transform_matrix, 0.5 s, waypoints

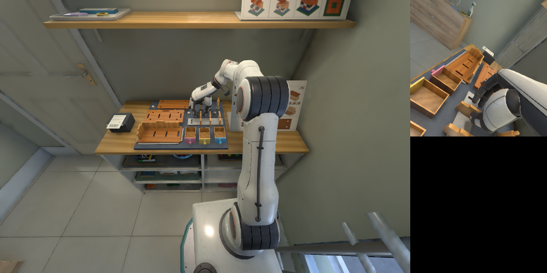R 667 97 100, 0 5 -100, 10 99 5, 20, tips 21 46 177, 33 87 178, 9 87 178, -14 57 94, -31 55 84. Base. Camera 18 147 655, 64 -8 -77, -12 -99 0
matrix: -0.995 0.104 0.002 0.667 0.104 0.993 0.048 0.097 0.003 0.048 -0.999 0.100; gripper: 0.020; thumb: 0.021 0.046 0.177; index: 0.033 0.087 0.178; middle: 0.009 0.087 0.178; ring: -0.014 0.057 0.094; little: -0.031 0.055 0.084
base: 0.000 0.000 0.000

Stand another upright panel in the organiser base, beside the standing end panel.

matrix: -0.995 0.104 0.004 0.667 0.105 0.993 0.049 0.096 0.002 0.049 -0.999 0.081; gripper: 0.009; thumb: 0.021 0.051 0.177; index: 0.033 0.081 0.178; middle: 0.009 0.081 0.178; little: -0.030 0.055 0.084
